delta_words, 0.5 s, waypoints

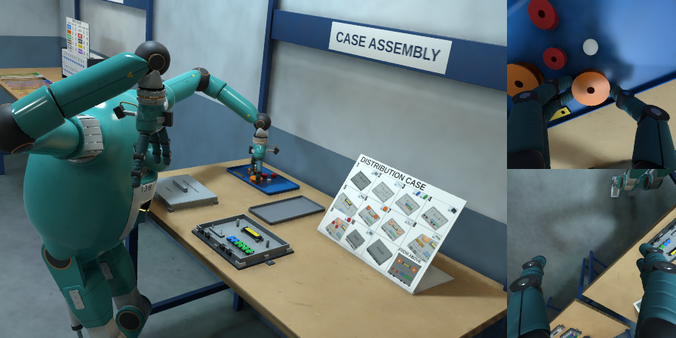R -186 398 1033, 1 100 0, 19 0 98, 126, tips 0 -75 146, 12 74 147, -12 74 147. L 84 752 1963, 0 100 0, 13 0 -99, 50, tips 0 34 146, 12 -33 147, -12 -33 147. Base. Camera 780, 3 34 94, 100 -9 0

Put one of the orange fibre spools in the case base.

R right 0i500500500m500500500 L up 3 near 1 close 20t500489498i500509498m500509498 B500500500
